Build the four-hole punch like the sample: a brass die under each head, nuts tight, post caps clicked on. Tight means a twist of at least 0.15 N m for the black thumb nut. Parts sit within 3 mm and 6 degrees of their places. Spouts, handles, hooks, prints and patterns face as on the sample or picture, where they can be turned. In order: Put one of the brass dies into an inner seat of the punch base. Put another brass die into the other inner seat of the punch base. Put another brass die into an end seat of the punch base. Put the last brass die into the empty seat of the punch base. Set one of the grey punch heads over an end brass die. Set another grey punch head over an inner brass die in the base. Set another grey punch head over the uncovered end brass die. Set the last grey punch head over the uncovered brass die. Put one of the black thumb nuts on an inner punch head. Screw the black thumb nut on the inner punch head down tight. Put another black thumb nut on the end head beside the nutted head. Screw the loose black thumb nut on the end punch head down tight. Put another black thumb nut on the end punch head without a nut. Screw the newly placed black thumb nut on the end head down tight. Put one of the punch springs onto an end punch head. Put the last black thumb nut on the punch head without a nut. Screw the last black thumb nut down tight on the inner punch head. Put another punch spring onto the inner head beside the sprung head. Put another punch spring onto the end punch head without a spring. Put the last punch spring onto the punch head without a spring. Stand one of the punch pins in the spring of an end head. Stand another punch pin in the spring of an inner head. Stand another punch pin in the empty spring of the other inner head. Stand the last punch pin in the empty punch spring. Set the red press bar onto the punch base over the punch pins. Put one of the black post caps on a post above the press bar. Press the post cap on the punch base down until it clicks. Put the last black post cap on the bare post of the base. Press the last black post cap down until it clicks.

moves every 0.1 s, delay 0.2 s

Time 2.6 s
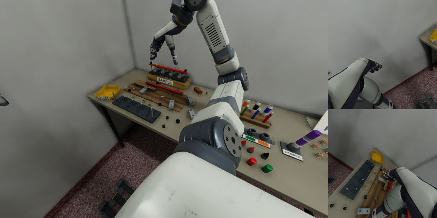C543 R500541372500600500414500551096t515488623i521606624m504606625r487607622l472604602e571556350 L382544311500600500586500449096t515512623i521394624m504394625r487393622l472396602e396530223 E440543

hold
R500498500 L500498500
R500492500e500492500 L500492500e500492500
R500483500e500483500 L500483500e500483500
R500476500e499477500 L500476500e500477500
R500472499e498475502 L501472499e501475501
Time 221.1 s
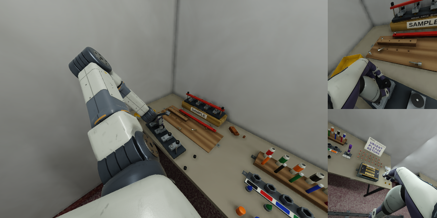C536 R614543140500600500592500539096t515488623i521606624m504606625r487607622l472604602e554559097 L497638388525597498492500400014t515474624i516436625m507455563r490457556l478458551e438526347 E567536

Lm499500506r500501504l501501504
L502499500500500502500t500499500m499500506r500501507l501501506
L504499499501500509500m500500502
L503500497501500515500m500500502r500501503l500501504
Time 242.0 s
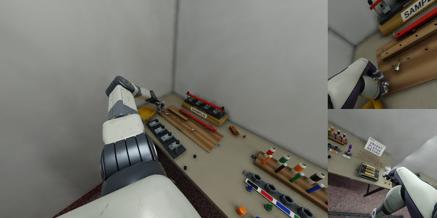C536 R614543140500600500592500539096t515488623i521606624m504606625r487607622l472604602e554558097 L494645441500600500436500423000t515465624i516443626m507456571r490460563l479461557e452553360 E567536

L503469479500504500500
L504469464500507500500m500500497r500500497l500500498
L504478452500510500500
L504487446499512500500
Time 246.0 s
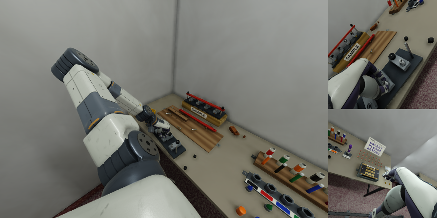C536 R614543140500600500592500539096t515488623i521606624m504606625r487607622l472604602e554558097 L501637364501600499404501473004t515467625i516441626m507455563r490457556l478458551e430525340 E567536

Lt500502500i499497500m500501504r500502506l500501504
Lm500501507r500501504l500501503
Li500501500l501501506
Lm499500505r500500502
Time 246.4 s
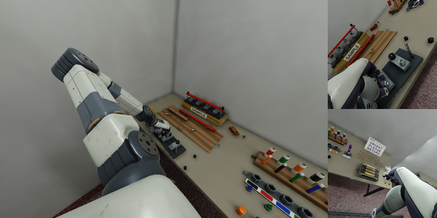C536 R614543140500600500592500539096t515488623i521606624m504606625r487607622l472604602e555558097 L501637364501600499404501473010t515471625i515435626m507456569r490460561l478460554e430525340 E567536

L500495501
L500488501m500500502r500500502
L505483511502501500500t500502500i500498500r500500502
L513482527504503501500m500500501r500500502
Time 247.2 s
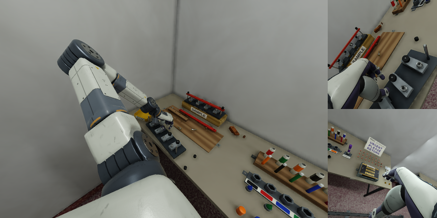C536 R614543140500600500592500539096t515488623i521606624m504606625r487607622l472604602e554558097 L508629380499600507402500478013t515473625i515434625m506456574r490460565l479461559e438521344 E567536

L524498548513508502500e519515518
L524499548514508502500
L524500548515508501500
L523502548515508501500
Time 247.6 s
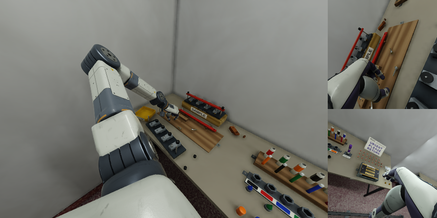C536 R614543140500600500592500539096t515488623i521606624m504606625r487607622l472604602e555558097 L518628401498597525401500489013t515473625i515434625m506456574r490460566l479461559e447526352 E567536

L523502547515508500500
L523503547515508500500
L522503543514508500500
L519504537511507500500e503546508
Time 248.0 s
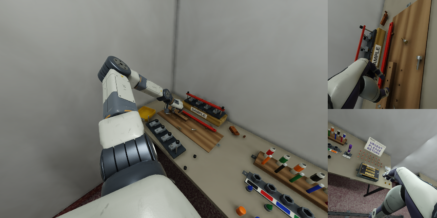C536 R614543140500600500592500539096t515488623i521606624m504606625r487607622l472604602e555558097 L528629421501590544400500501013t515473625i515434625m506456574r490460566l479461559e453538358 E567536

L517504532509506499500
L514504533509504499500e497579498
L512506537509503499500e512584494
L519506538509504499500e534574495
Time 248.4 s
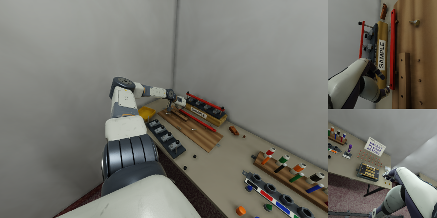C536 R614543140500600500592500539096t515488623i521606624m504606625r487607622l472604602e554558097 L535631436505583556400500509013t515473625i515434625m506456574r490460566l479461559e453563360 E567536

L519513536508504499500e547556496
L518517533507504499500e555535499
L514517524506503500500
L509515513504502500500
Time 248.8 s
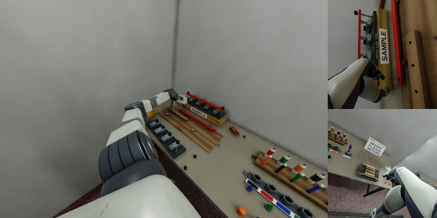C536 R614543140500600500592500539096t515488623i521606624m504606625r487607622l472604602e554558096 L542636451510577563401501515013t515473625i515434625m506456574r490460566l479461559e471588358 E567536

L502509506
hold
L500500501
L500500500
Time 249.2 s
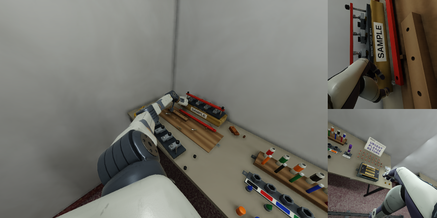C536 R614543140500600500592500539096t515488623i521606624m504606625r487607622l472604602e554559097 L544640455511575566401500517013t515473625i515434625m506456574r490460566l479461559e480590358 E567536

hold
L500501500
L500507501
L500513502
L500515502
L500514502t500494500i500505500
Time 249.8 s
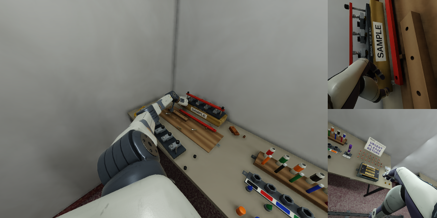C536 R614543140500600500592500539096t515488623i521606624m504606625r487607622l472604602e554559097 L544642455511575566401500517013t515473625i515434625m506456574r490460566l479461559e482591358 E567536

L500512500
L500507500t500494500i500505500
L500503500t500494500i500506500
Lt500495500
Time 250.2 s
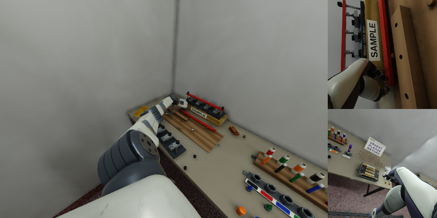C536 R614543140500600500592500539096t515488623i521606624m504606625r487607622l472604602e554558096 L544647455511575566401500517006t515468625i516438626m506456574r490460566l479461559e485592357 E567536

L500501500t500499500
Lt501495498i501505498m500500499
Lt501491497i501509497m500500497r500500498l500499498
Lt502487496i502511496r500500497l500500497
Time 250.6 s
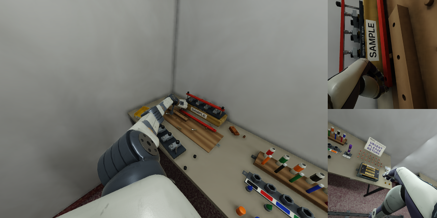C536 R614543140500600500592500539096t515488623i521606624m504606625r487607622l472604602e554559097 L544648456511575566401500517002t514466625i516441626m506456574r490460566l479461559e486592358 E567536

Lm500500497l501500497
L500495500t502487496i502512496m500500497r500500497l501500497
L500487500m500500497r500500497
L493476496m500500497l500500498
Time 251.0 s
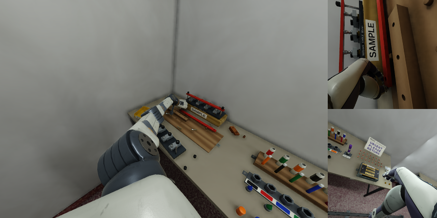C536 R614543140500600500592500539096t515488623i521606624m504606625r487607622l472604602e554559097 L544648456511575566401500517000t515464625i516442626m506456571r490460563l479461556e485592358 E567536

L483468487m500500497r500500497l500500498
L477470481501501500500
L477480479i502511496m500500497r500499497l500499498
L479489480
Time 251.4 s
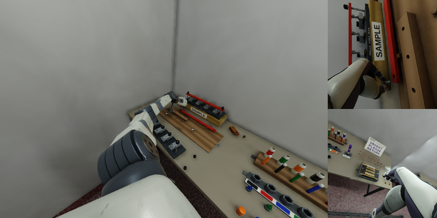C536 R614543140500600500592500539096t515488623i521606624m504606625r487607622l472604602e554558096 L540638452511574566401500516000t515464625i516442626m506456567r491460559l479461554e467588358 E567536

L481494481499501500500m500500497
L481496481499502500500r499499499l500499499e468486492
L478496479e469498488
L476497479e470509483
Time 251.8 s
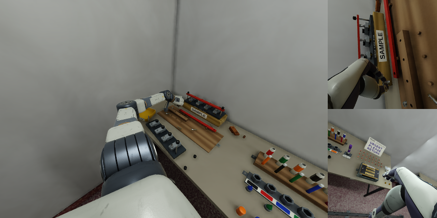C536 R614543140500600500592500539096t515488623i521606624m504606625r487607622l472604602e554559096 L531633444512574566402500518000t515464625i516442625m506456564r491459557l479460552e451579356 E567536

L475497480500501500500m500499499r500499499l500499499e473516480
L470497475e470521474
L463497468500502500500
L457497463
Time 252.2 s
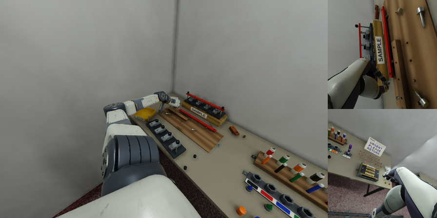C536 R614543140500600500592500539096t515488623i521606624m504606625r487607622l472604602e554558097 L522631435514574566402500520000t515464625i516442625m506455563r490458556l478458551e439585348 E567536

L455497462500502500500
L455499462
L457500463500502500500e474520452
L458502462e480522450
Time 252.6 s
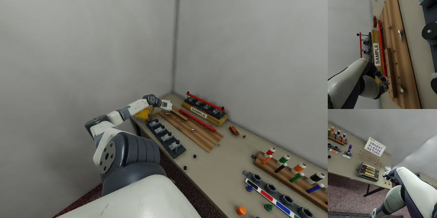C536 R614543140500600500592500539096t515488623i521606624m504606625r487607622l472604602e555558097 L504630420515574566402500522001t515464625i516442625m506455563r490458556l478458551e423592330 E567536

L457504461499502500500e487527448
L460506464e491523452
L466508469e492515458
L476509478
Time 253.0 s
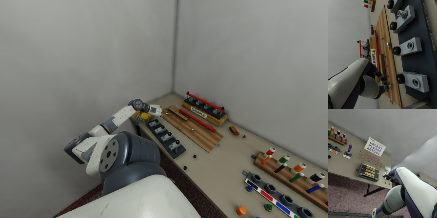C536 R614543140500600500592500539096t515488623i521606624m504606625r487607622l472604602e554559097 L486630405516574565403500524001t515464625i516442625m506455563r490458556l478458551e416602309 E567536

L486510487
L494507494
Lt503487496r500499500
L500501500
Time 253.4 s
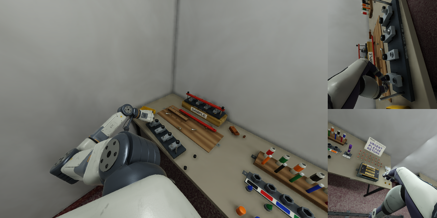C536 R614543140500600500592500539096t515488623i521606624m504606625r487607622l472604602e555558097 L477633396517574565403500524001t515464625i516442625m506455563r490458556l478458551e414603300 E567536

hold
hold
L501501500497501503500e503501507
L502501501493500506500e505501513
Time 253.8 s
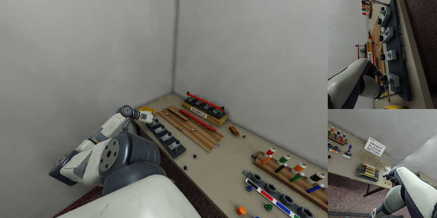C536 R614543140500600500592500539096t515488623i521606624m504606625r487607622l472604602e555558097 L477634396517574565403500525001t516464625i516442625m506455563r490457556l478458551e414603300 E567536

L502501501491500507500
L502502501491500507500
L501503501
L501504501
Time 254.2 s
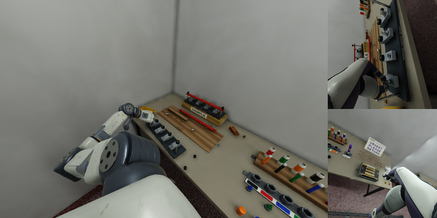C536 R614543140500600500592500539096t515488623i521606624m504606625r487607622l472604602e554558097 L477635396511581558403495525000t516464625i516442625m506455563r490457556l478458551e415602306 E567536

L502504503
L504505504501500499500
L501505501505500496500
L497504496510500492500
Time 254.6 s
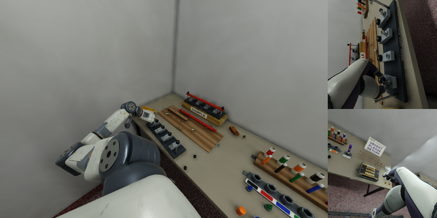C536 R614543140500600500592500539096t515488623i521606624m504606625r487607622l472604602e554558097 L478636397509583555403494525000t516464625i516442625m506455563r490457556l478458551e416602308 E567536

L496502495508500493500
L498502498
hold
hold
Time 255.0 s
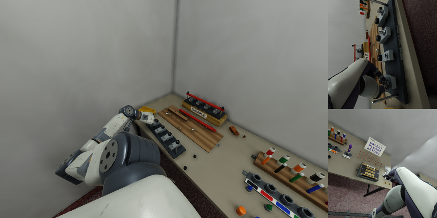C536 R614543140500600500592500539096t515488623i521606624m504606625r487607622l472604602e555558097 L478637397515576563403499525000t515464625i516442625m506455563r490457556l478458551e417607301 E567536

hold
Lt501494498i500506498
Lt499500500i500501500
Lt500502500i500498500
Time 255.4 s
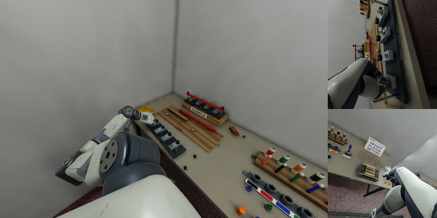C536 R614543140500600500592500539096t515488623i521606624m504606625r487607622l472604602e554558097 L478637397516576563403499525001t515464625i516442625m506455563r490457556l478458551e417607301 E567536

Lt500504500i500496500
Lt501506500i500494500m500500502r500501502l500501501
Li499495500m500502506r500503503l501502505
Lt500502500i499498500m500501504r500502506l500501504
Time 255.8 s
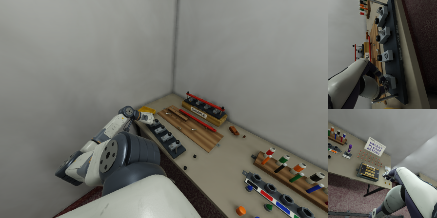C536 R614543140500600500592500539096t515488623i521606624m504606625r487607622l472604602e554558097 L477638396515576563403499525006t515467625i516439625m506455563r490457556l478458551e417607301 E567536

Lm500501507r500501504l501502504
Ll500501504
L500499500m500500505r500500502l501501504
L500492500r500500502l500500503
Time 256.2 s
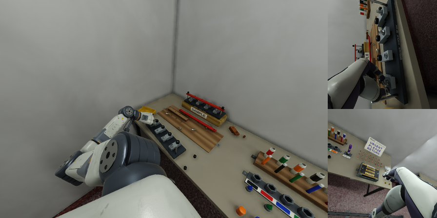C536 R614543140500600500592500539096t515488623i521606624m504606625r487607622l472604602e554558097 L477638396515576563403499525010t515471625i515436626m507457570r490459561l479461556e417607301 E567536

L500480500m500500502r500500502
L500467500r500500502
L500457500r500500502e495489508
L501456500e502498510
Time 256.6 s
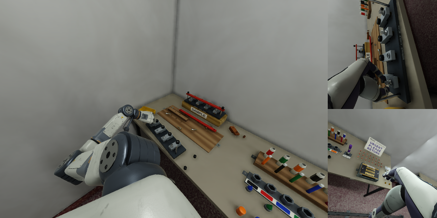C536 R614543140500600500592500539096t515488623i521606624m504606625r487607622l472604602e554558097 L477632396515576563403499525010t515471625i515436626m507457573r490459564l478461559e415604302 E567536

L501464500r500500501e504502510
L500477500e502500507
L500489500
hold
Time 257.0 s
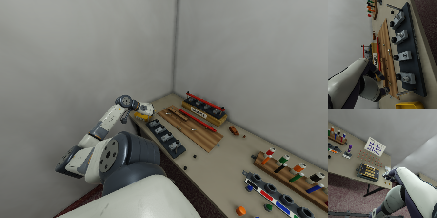C536 R614543140500600500592500539096t515488623i521606624m504606625r487607622l472604602e554558097 L478616396515576563403499525010t515471625i515436626m507457574r490460565l478461559e416603306 E567536

hold
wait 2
L502500501500500499500
L506499504501500496500
L513498508501499492500e505505504
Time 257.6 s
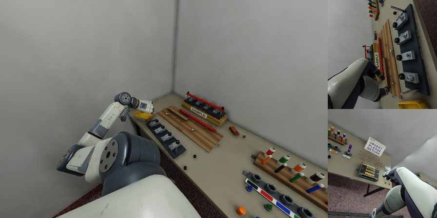C536 R614543140500600500592500539096t515488623i521606624m504606625r487607622l472604602e554558097 L478615396516576563403499525010t515471625i515436626m507457574r490460566l478461559e416603306 E567536

L520496511501498488500e507506507
L527494515501498484500e511509509
L533491519501497480500e515512512
L537488523500496476500e518513514
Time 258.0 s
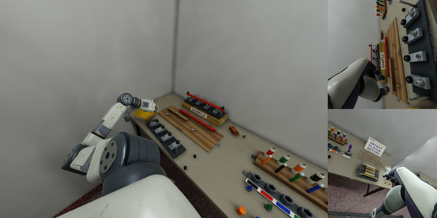C536 R614543140500600500592500539096t515488623i521606624m504606625r487607622l472604602e555558097 L486613401526572564404515523010t515471625i515436626m507457574r490460566l478461559e419606309 E567536

L539484527500494473500e521514516
L538481531499492471500e524514517
L537479535498490470500e527514519
L535478540496488468500e530513522
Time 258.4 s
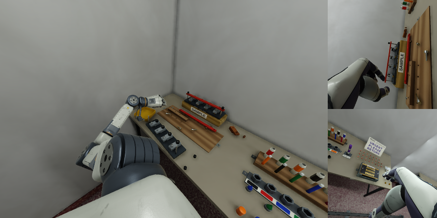C536 R614543140500600500592500539096t515488623i521606624m504606625r487607622l472604602e554558097 L503606412546559566414549515009t515471625i515436626m507457574r490460566l478461559e428611315 E567536

L531479544494486467500e532512523
L527481549491483467500e535509524
L523486550488481469500e536506524
L519492552485479471500e538503525
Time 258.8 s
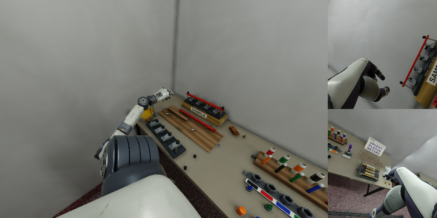C536 R614543140500600500592500539096t515488623i521606624m504606625r487607622l472604602e555558097 L516597430556542572444583495009t515470625i515436626m507457574r490460566l478461559e440615325 E567536

L515499552483478473500e538501525
L512506550480478475500e537497525
L510514546477477478500e536493525
L508520541475477482500e535489524
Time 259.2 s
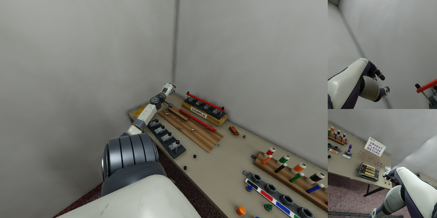C536 R614543140500600500592500539096t515488623i521606624m504606625r487607622l472604602e554558097 L523596451549540577486591462009t515470625i515436626m507457574r490460566l478461559e456615336 E567536

L506525535474478485500
L505528527473479488500
L503529519472480491500e527482521
L501528511472481493500e524480519
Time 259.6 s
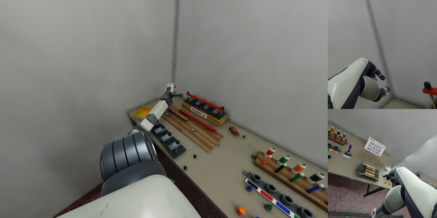C536 R614543140500600500592500539096t515488623i521606624m504606625r487607622l472604602e554558097 L525606466536558573522571433009t515470625i515436626m507457574r490460566l478461559e470610345 E567536

L499526504473483495500e521479517
L498523498474484496500e519479516
L497520494475486497500e517479514
L496516490477487498500e514480512
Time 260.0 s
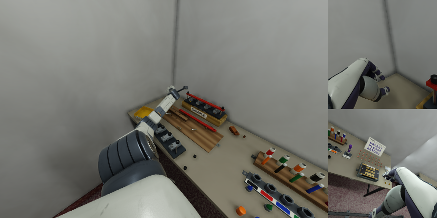C536 R614543140500600500592500539096t515488623i521606624m504606625r487607622l472604602e554558097 L525618468526580554545539420009t515470625i515436626m507457574r490460566l478461559e479602352 E567536

L495513488479489499500e512482510
L495510487481491500500e510484509
L495506488484492500500e508485508
L496504489487494500500e506488506
